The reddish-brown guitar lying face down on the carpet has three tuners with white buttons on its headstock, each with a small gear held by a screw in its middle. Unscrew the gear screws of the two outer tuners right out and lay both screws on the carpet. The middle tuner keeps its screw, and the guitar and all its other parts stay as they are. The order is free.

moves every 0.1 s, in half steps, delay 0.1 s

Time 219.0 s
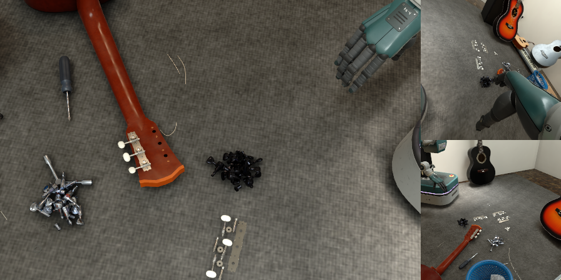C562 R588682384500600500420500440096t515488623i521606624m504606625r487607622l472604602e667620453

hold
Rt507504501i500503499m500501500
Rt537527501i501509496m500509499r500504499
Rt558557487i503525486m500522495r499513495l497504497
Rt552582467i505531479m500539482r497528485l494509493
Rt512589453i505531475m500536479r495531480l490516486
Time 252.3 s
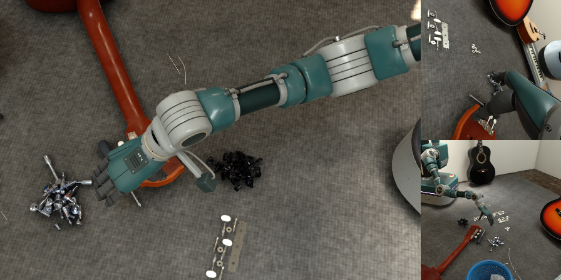C562 R482723343499597524416512447096t522492624i521608623m504610625r487609621l470608600e574680383

Rt493495499i500498501
Rt496508501i500489502m500494500r500494500l502494504
Rt498512501i500484501m500489500r500489500l501491505
R500498500t499514501i500485501m500487500r500488500l501492504
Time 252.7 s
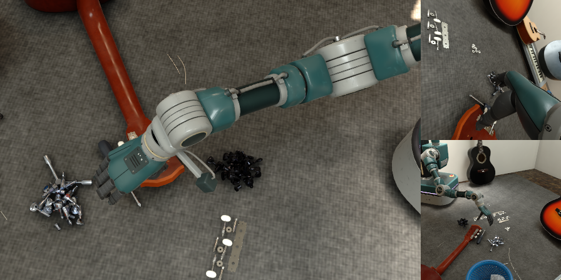C562 R482723343499597524416512447090t515493624i521596626m504601625r487601622l472601604e574680383

Rt500510500i500490499m500487500r500488500l500492504
Ri500489500m500487500r500488500l501491503
Ri500488500m500488500r500488500l500492503
Rt500501498i500487500m500488500r500488500l500490501
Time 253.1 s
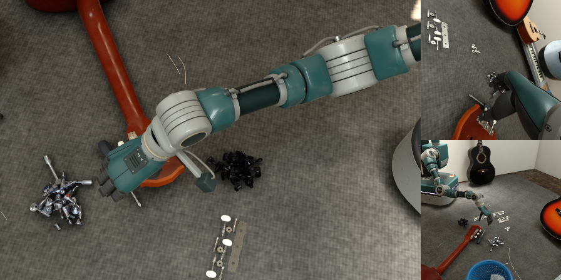C562 R482723343499597524416512447064t515505625i521582625m504585625r487586622l473590609e574680383

Rt500507499i500488500m500488500r500488500l500488500
Rt500512500i500488500m500488500r500488500l500489500
Rt500512500i500489500m500488500r500488500l500489500
Rt500512500i500495500m500489500r500489500l500487500
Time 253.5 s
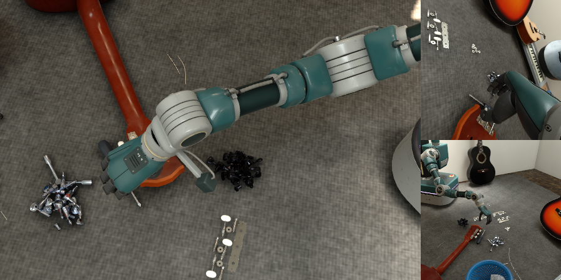C562 R482723343499597524416512447039t515514624i521567625m504570625r487571622l472576609e574680383

Rt500511500i500496500m500495500r500495500
Rt500511500m500497500r500496500l500495500
Rt500504500i500499500l500498500
Rt501509498i500494498m500496499
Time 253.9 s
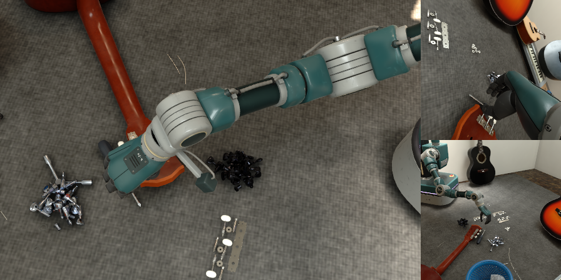C562 R482723343499597524416512447023t515526624i521563625m504564625r487564622l472567609e574680383

Rt500501500i501500500m500499500
Rt500503500i500499500
Rt501515496i500493498m500497499
Rt499501500i500501500m500501500
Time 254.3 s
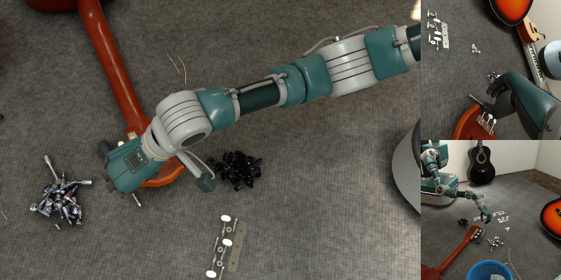C562 R482723343499597524416512447015t516531624i521560625m504562625r487564622l472566609e574680383

Rt500504499i500499500m500499500
R500502500t499493503i500506502m500502501
R500508500
R501516502t500497501
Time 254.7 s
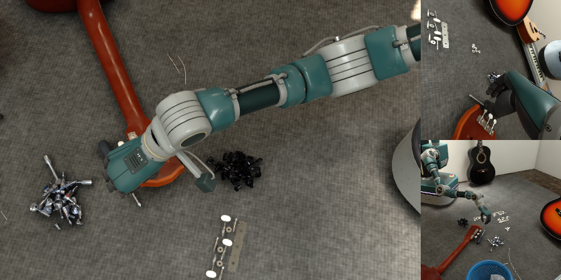C562 R482724343499597524416512447016t515531624i521562625m504562625r487564622l472566609e574680383

R503522501m500501500
R502528499
R502530499
R500528500
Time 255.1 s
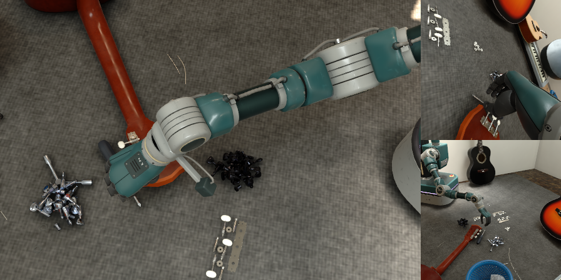C562 R482729343499597523416512447018t515531624i521563626m504563625r487564622l472566609e575681382

R501526502
R500520500
R503514501
R500506500
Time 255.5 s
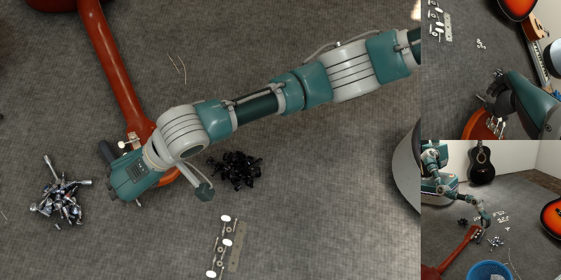C562 R482734343499597523416512447018t515531624i521563626m504563625r487564622l472566609e575681381

hold
R500498500
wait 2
R499508494
R499518489
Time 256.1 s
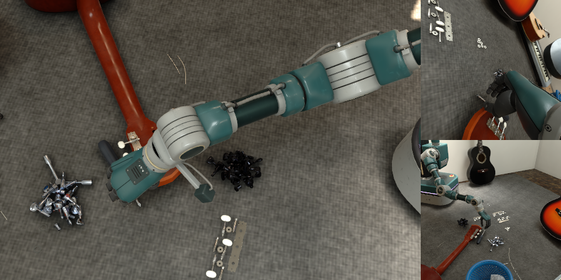C562 R482735343499597523416512447018t515531624i521563626m504563625r487564622l472566609e575681381

R500524491
R501526497
R499524498
R500522500
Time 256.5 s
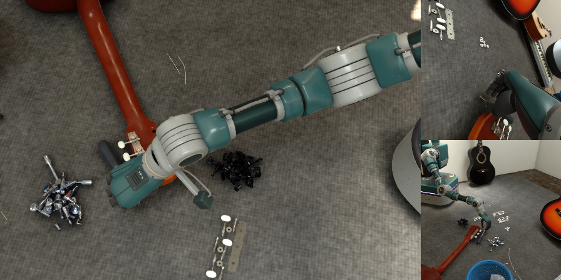C562 R482740341499597524416512447018t515531624i521563626m504563625r487564622l472566609e575681378

R500516500
R501514502
hold
hold
